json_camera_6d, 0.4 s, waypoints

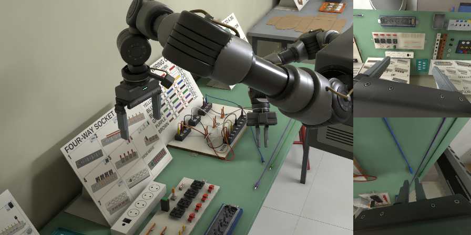R 325 101 1698, 2 99 -13, 100 -3 -5, 15. L -89 17 1139, 5 87 49, -62 41 -67, 110. Base. Camera 998, -5 -87 -49
{"right": {"position": [0.325, 0.101, 1.698], "rotation": [0.049, 0.131, 0.990, 0.999, -0.030, -0.046], "gripper": 0.015}, "left": {"position": [-0.089, 0.017, 1.139], "rotation": [0.784, 0.272, -0.559, -0.620, 0.411, -0.669], "gripper": 0.110}, "base": [0.000, 0.000, 0.000]}

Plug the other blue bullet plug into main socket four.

{"right": {"position": [0.327, 0.149, 1.708], "rotation": [0.028, 0.182, 0.983, 0.999, -0.038, -0.022], "gripper": 0.015}, "left": {"position": [-0.089, 0.017, 1.139], "rotation": [0.784, 0.272, -0.559, -0.620, 0.411, -0.669], "gripper": 0.110}, "base": [0.000, 0.000, 0.000]}
